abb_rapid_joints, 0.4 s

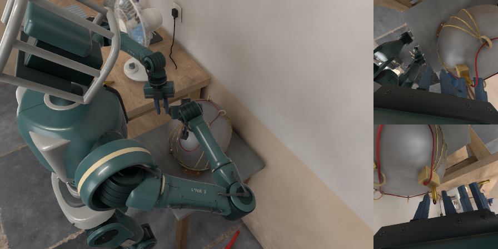R joints 63 33 -75 122 -126 59 -158, 409 40 340, 31 63 -71, -90 43 -2, 30. L joints 77 45 -81 126 -94 81 134, 343 91 327, -3 -25 -97, 81 -58 13, 22. Torso joints 480. Base. Camera -4 -539 1118, 38 51 -77, 83 -56 4
T_ROB_R: MoveAbsJ [63.4,33.2,-75.2,121.9,-125.8,59.4,-157.9], vmax, fine, tool0;
T_ROB_R: g_MoveTo 29.7;
T_ROB_L: MoveAbsJ [76.8,45.1,-81.0,126.2,-93.7,81.1,133.5], vmax, fine, tool0;
T_ROB_L: g_MoveTo 21.7;
Set_torso [479.5];
Set_base [0.0,0.0,0.0];

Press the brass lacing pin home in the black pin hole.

T_ROB_R: MoveAbsJ [64.3,35.3,-74.3,124.0,-123.9,60.3,-157.8], vmax, fine, tool0;
T_ROB_R: g_MoveTo 43.5;
T_ROB_L: MoveAbsJ [77.3,46.3,-80.2,126.0,-92.3,81.6,132.1], vmax, fine, tool0;
T_ROB_L: g_MoveTo 42.8;
Set_base [-0.2,0.2,0.0];
